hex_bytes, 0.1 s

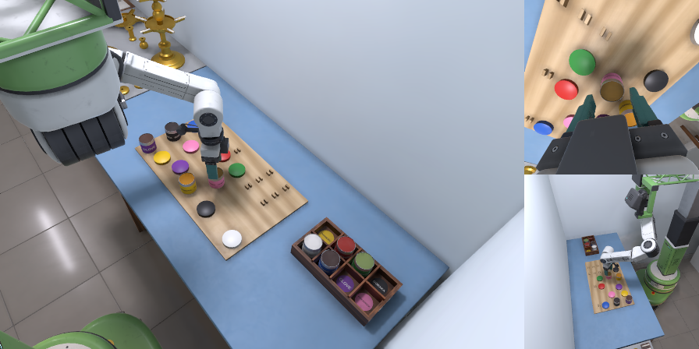R -123 842 706, 0 100 0, -7 0 -100, 64. Base. Camera 935, 2 78 63, 100 -3 0

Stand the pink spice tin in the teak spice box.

7FE7FF836800800800530800800800
